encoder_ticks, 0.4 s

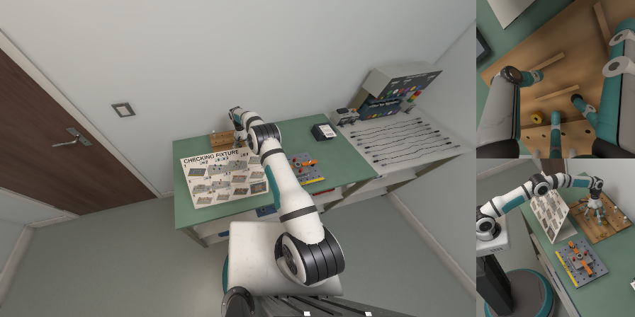R joints -16 74 47 -11 71 -2, 717 141 37, -14 -24 -96, 91 36 -22, 73, tips 0 -45 147, 113 -37 129, 24 35 146, -26 37 146, -112 -37 129. Torso joints 774. Base. Camera 17 188 861, 59 0 -81, 0 -100 0
1865,2888,2579,1919,2860,2029,73,0,-45,147,113,-37,129,24,35,146,-26,37,146,-112,-37,129,774,0,0,2048

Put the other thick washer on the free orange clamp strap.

1847,2862,2633,1920,2840,2049,78,0,-45,147,113,-37,129,30,39,148,-26,36,146,-112,-37,130,774,0,0,2048
